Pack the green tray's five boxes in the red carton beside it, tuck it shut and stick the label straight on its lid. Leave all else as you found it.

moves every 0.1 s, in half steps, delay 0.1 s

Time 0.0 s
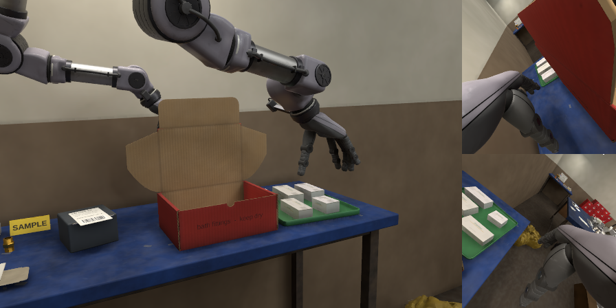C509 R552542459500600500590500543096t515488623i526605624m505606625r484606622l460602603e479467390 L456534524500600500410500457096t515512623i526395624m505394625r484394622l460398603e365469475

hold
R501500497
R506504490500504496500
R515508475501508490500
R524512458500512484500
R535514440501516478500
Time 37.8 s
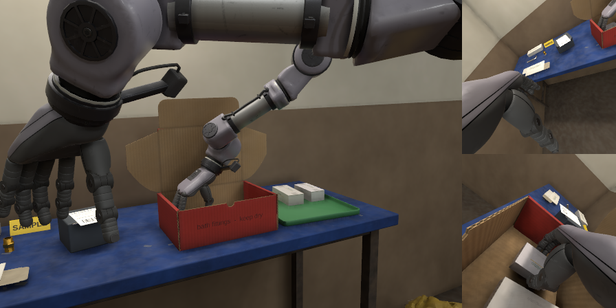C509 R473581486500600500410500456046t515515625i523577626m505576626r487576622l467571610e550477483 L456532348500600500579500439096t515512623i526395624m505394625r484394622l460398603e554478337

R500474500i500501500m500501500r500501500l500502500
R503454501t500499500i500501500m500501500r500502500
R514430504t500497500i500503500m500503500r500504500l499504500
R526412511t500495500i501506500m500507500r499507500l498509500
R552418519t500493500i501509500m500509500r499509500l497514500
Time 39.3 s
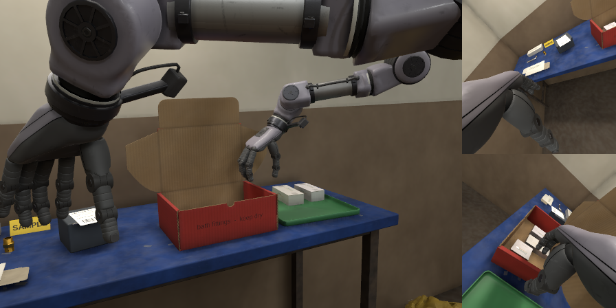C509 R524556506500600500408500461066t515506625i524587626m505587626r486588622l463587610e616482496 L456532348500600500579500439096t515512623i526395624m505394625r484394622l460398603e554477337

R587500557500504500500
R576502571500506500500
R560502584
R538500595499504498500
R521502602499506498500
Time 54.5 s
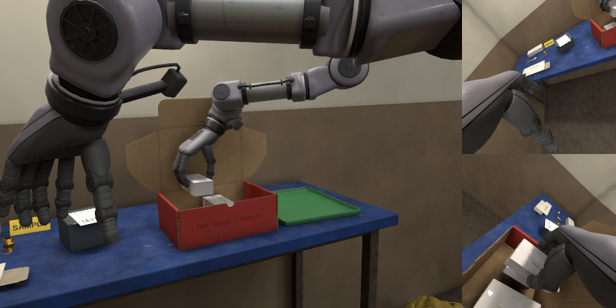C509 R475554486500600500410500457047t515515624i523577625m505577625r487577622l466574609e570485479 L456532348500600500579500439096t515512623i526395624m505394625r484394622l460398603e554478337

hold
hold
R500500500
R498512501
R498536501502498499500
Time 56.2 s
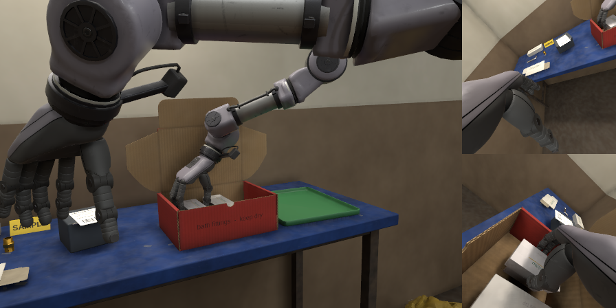C509 R473573486499600500411500455048t515514624i523577625m505577625r487577622l466574609e559481482 L456532348500600500579500439096t515510624i526397625m505396625r484396622l461400604e554478337

L500496500t500490500i499509500m500510500r501510500l501506503
R500492500t500501500i500501500m500501500r500502500l500502500 L503500503501502502500t500490500i499509500m500510500r501510500l501506503
R498480501t500499500i500501500m500501500r500502500l500502500 L506504506501506504500t500489500i499510500m500510500r501510500l501506503
R500466500t500496500i500505500m500505500r500505500l499505500 L514504510500514506500t500489500i499510500m500511500r501510500l502508502
R500452500t500492500i501508500m500508500r499508500l498511500 L520504517501522510500t500489500i499510500m500511500r501511500l502509501
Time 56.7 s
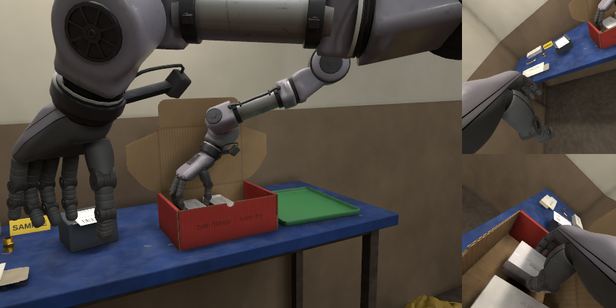C509 R473569486499600500411500455054t514511624i523580626m505580626r486580622l466577609e562483481 L458532349497600500576502435062t515492624i524415626m505414625r486414622l463413610e556478337

R503442497t500491500i501510500m500510500r499510500l498510500 L525504521502528512500t500496500i500501500m500501500r500505500l501506500
R505434496498498501500t500491500i501510500m500511500r499511500l498509499 L529502525502532514500t501483498i499507499m500504499r500505500l501506499
R513432494494496502500t501491500i501510500m500511500r499511500l498507498 L529502525503534516500t499500500i500503500m500503500r500502500l499497499
R526436490490494503500t501490500i501510500m500511500r499510499l498508498 L529502525503534516500t499500500i500504500m500505500r500502500l500499500
R540444486487492506500i501507500r499507499l499506498 L526502523503534516500r500501500l501503500
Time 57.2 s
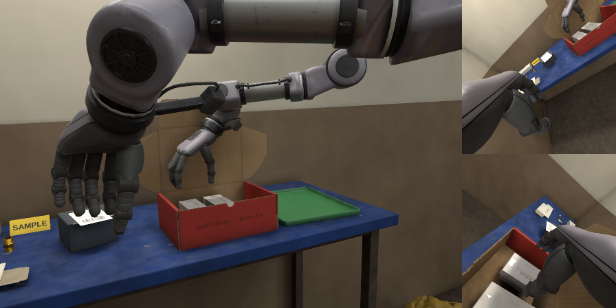C509 R475553485498600498412497453083t515498625i525595626m505596626r485596622l463592608e570485479 L464532355486599504555511418045t515482624i523422626m505421625r486422622l465418609e562478334

R548452481483492507500l499504499 L528502523503534516500m500501500
R554458479481490508500t500499500l499503499 L526502523503536516500
R556462478481488508500 L525502521502536514500
R556462477480488508500 L525502521502534514500
R556462477480490508500 L525502521503534516500
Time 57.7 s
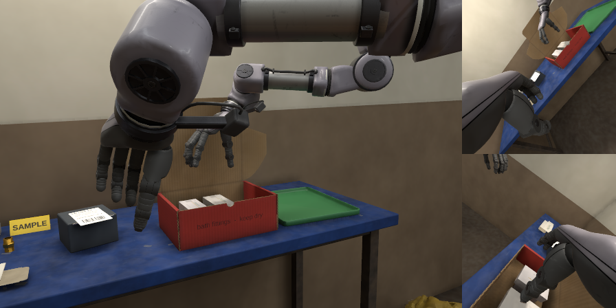C509 R490539478491598481418481446093t515492624i525601626m505601626r484601621l461598605e590487482 L471533362473595514520520404045t515483624i523423626m505423625r486422622l466422610e566476330

R554462479480490508500 L525504521503534516500
R553460482480488508500 L524504522501534516500
R548460485478488509500 L524504522503534516500
R541460489478488509500 L524502522502536514500
R533458492478488511500 L525502520500536515500
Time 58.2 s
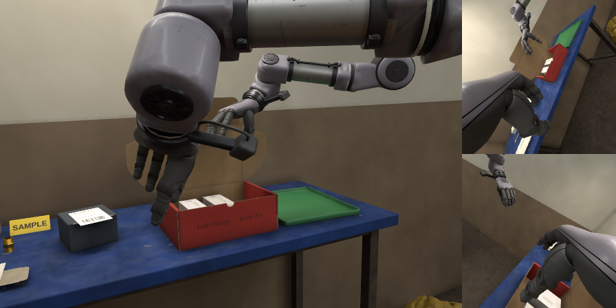C509 R502529473486592464425466443093t515492624i525601626m505601626r484601621l461599605e603486489 L477533368465590525488522403045t515483624i523423626m505423625r486423622l466422610e566477330

R526458496480488510500 L523502520503534516500
R523458499478488509500 L523502520503534516500
R516460503478488509500 L524502522503534516500
R509460510480488508500 L524502524503534516500
R504460511480488508500 L524504522500534515500
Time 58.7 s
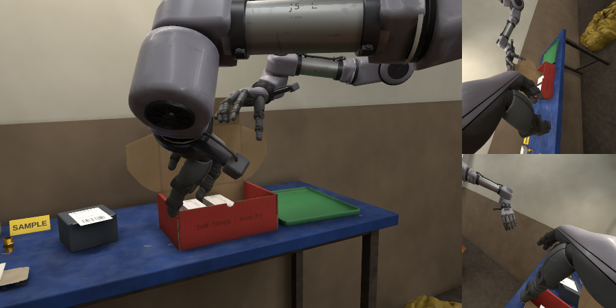C509 R508517472483582445436449443093t515492624i525601626m505601626r484601621l461599605e610482504 L484534374462584539454519413045t515483624i523423626m505423625r486423622l466422610e566478333

R496460514478488511500 L524504522500534515500
R495460516478488511500 L524502524503536516500
R495462516480490508500 L524502524502534514500
R493460517480488508500 L526504523500532515500
R492462515481488508500 L523502520502528512500
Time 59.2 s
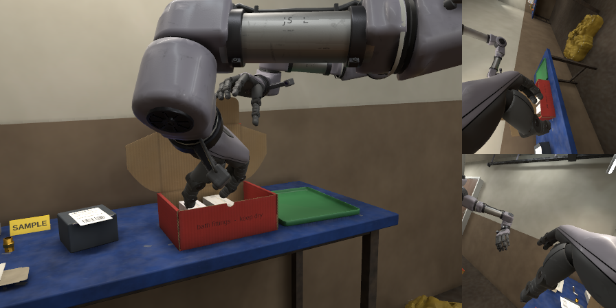C509 R508505475482568429447433448093t515492624i525601626m505601626r484601621l461599605e607477520 L491534381465578552427511433045t515483624i523423626m505423625r486423622l466422610e565480338

R493468513483492507500 L515502516500522508500
R496476508485494507500 L509502510500514506500
R496482508491494505500 L509502508501510504500
R497490505494496502500 L506500505501506502500
hold
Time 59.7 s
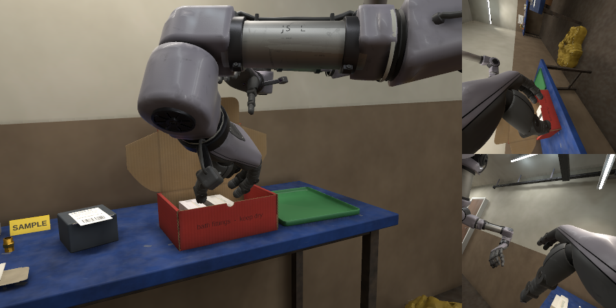C509 R506498478484558420455424454093t515492624i525601626m505601626r484601621l461599605e601474527 L495535385468575558416506446045t515483624i523423626m505423625r486423622l466422610e566482343

hold
L500500500500500500500
L500500500
B501501498
B503503492
B507507482
B511511471
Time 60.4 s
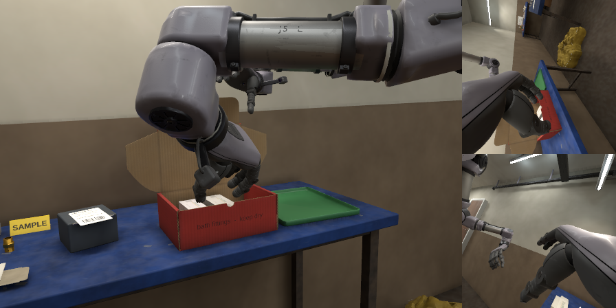C509 R506498478483558420454424454093t515492624i525601626m505601626r484601621l461599605e601474526 L494535385469575559415506447045t515483624i523423626m505423625r486423622l466422610e564482343

B514515462
B517518453
B520520447
B523522440
B526525433
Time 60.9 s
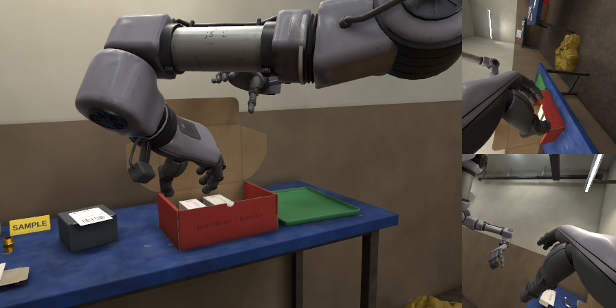C509 R506498485470558424447424463093t515492624i525601626m505601626r484601621l461599605e609474514 L478535396480575563407506463045t515483624i523423626m505423625r486423622l466422610e536482342

B527527429
B529528424
L500500500 B530529421
B531530419
B531530420
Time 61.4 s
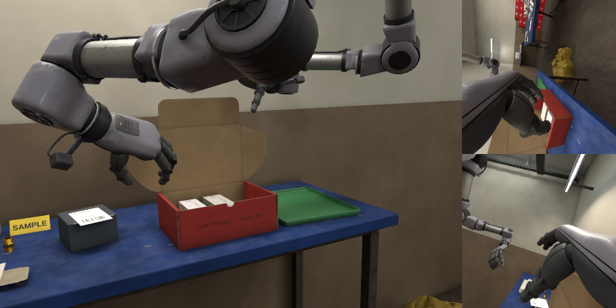C509 R508497496449558436439424480093t515492624i525601626m505601626r484601621l461599605e615474494 L455535418498575566401506490045t515483624i523423626m505423625r486423622l466422610e495482350

B531529421
B530528423
B528527427
B526525431
B525524436
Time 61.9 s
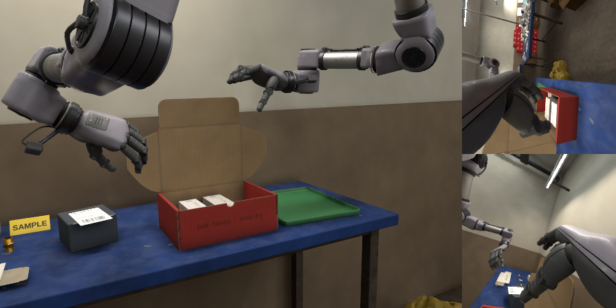C509 R512497505434558451436424496093t515492624i525601626m505601626r484601621l461599605e615474477 L441535444516575564402506517045t515483624i523423626m505423625r486423622l466422610e465482365

B522521444
B518519451
B515515460
B512512468
B509509476
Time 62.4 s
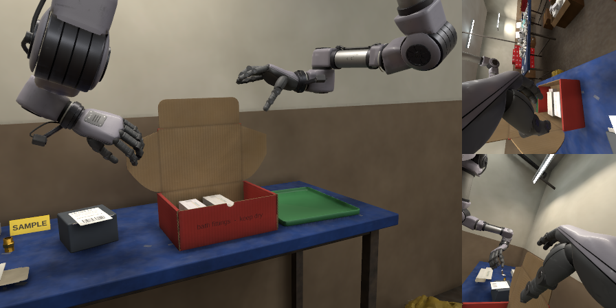C509 R517498511426558466436424510093t515492624i525601626m505601626r484601621l461599605e612474463 L435535465529575560407506537045t515483624i523423626m505423625r486423622l466422610e443482384

B505506486
hold
hold
hold
hold
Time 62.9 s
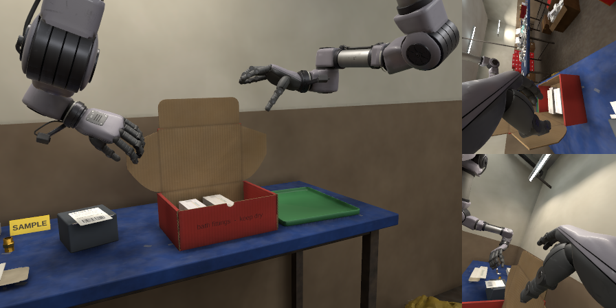C509 R518498512424558469437424513093t515492624i525601626m505601626r484601621l461599605e611474459 L434535471532575558409506541045t515483624i523423626m505423625r486423622l466422610e438482389

R490506522
R480514548 L499500502
R464524567 L496500505
R456532567
R448538535 L499502502
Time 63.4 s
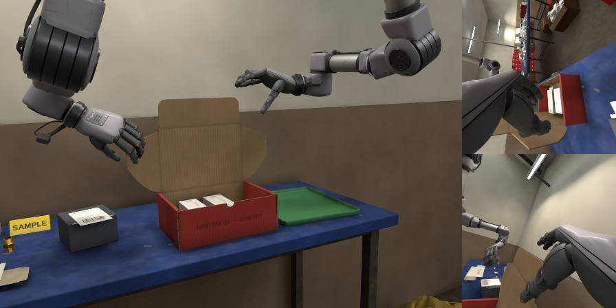C509 R514501521424557469437423513093t515492624i525601626m505601626r484601621l461599605e601477465 L434535471532575558409506541045t515483624i523423626m505423625r486423622l466422610e438482389

R443544503 L499502502498500499500
R443546482 L499502502
R448538477504500501500 L499500504
R468524482513500506500 L499500504
R482512489524500511500 L499502504
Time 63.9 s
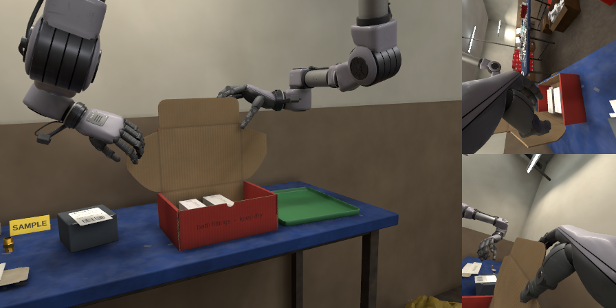C509 R500512523424557469437423512093t515492624i525601626m505601626r484601621l461599605e582483467 L434535472532575558409507541045t515483624i523423626m505423625r486423622l466422610e438482390

R496504493529496515500 L499502504
R503502490531492517500 L499502504498500499500
R508502488531488517500 L498500506
R508506486531484517500 L498500506
R509512484531484517500t496501500 L499502504
